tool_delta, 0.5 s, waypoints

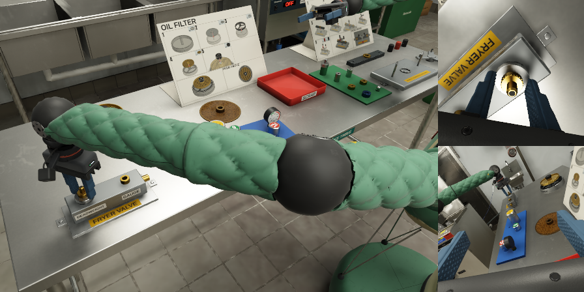R 340 377 1190, -79 7 -61, -56 31 77, 110. L -324 582 545, 0 100 0, -94 0 35, 37. Base. Camera 657, 0 63 78, 100 -1 0

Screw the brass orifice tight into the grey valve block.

R500500500500500500500 L500501500500500498463 B500500500
